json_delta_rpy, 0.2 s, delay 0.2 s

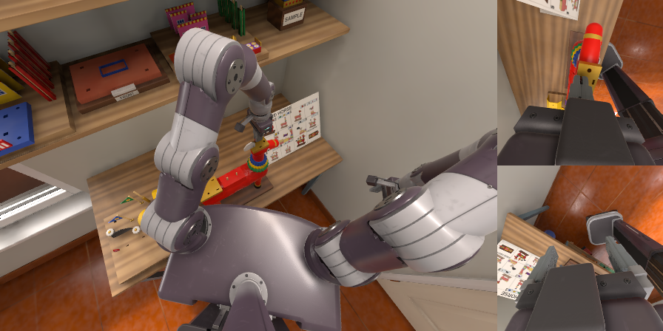R 258 -394 399, 0 -1 -100, -100 3 0, 94. L 446 47 428, 0 0 -100, -77 -64 0, 3. Base. Camera 5 9 1042, 45 8 -89, 17 -99 0

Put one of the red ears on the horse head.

{"left": {"position": {"x": 0.0, "y": -0.3, "z": -0.4}, "grip": 0.14}}
